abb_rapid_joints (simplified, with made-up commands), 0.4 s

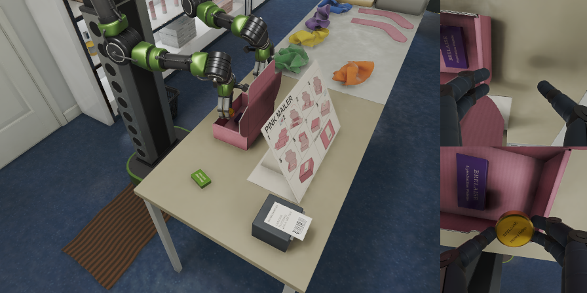R joints -11 3 90 38 -95 86, 465 -84 874, 4 -3 -100, 29 -96 4, 43, tips 0 -30 145, 12 30 147, -12 30 147. L joints -19 6 90 -40 -103 -74, 503 151 898, 11 0 -99, -2 100 0, 64, tips 0 41 146, 12 -39 147, -12 -40 147. Torso joints 749. Base. Camera 935 -807 1597, -40 56 -73, 84 54 -5
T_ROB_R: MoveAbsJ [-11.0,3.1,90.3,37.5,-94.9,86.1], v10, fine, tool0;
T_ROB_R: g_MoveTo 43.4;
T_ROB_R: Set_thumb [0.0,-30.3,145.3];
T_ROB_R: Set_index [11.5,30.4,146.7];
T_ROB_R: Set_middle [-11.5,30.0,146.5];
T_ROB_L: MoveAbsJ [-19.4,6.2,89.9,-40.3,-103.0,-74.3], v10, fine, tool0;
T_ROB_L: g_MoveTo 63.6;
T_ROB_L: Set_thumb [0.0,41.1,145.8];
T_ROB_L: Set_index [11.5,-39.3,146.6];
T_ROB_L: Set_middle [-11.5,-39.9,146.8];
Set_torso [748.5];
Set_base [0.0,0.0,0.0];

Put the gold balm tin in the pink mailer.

T_ROB_R: MoveAbsJ [-11.9,3.6,88.7,39.9,-91.7,92.8], v50, fine, tool0;
T_ROB_R: g_MoveTo 28.9;
T_ROB_R: Set_thumb [0.0,-19.1,142.8];
T_ROB_R: Set_index [11.5,20.5,144.0];
T_ROB_R: Set_middle [-11.5,21.6,145.1];
T_ROB_L: MoveAbsJ [-19.5,6.2,90.0,-40.3,-103.0,-74.3], v10, fine, tool0;
T_ROB_L: g_MoveTo 64.0;
T_ROB_L: Set_thumb [0.0,40.7,145.9];
T_ROB_L: Set_index [11.5,-39.7,146.6];
T_ROB_L: Set_middle [-11.5,-40.3,146.9];
Set_base [0.0,0.1,0.0];
